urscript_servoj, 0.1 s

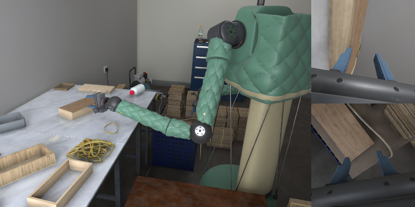R joints 24 31 -67 101 -159 67 42, 603 -41 526, 31 13 -94, 39 -92 0, 60. L joints -25 24 49 104 57 -22 67, 468 892 834, 88 45 -16, 14 7 99, 52. Torso joints 698. Camera -1002 1295 1426, 80 -47 -37, -50 -87 3
servoj([0.4265, 0.5429, -1.1739, 1.7593, -2.7739, 1.1773, 0.7326]) # right
rq_move(117) # right
servoj([-0.4293, 0.4220, 0.8527, 1.8081, 1.0025, -0.3825, 1.1767]) # left
rq_move(135) # left
set_torso([0.698])

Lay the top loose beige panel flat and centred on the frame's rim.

servoj([0.4262, 0.5427, -1.1739, 1.7582, -2.7741, 1.1760, 0.7325]) # right
servoj([-0.4238, 0.4245, 0.8487, 1.8032, 0.9966, -0.3817, 1.1801]) # left
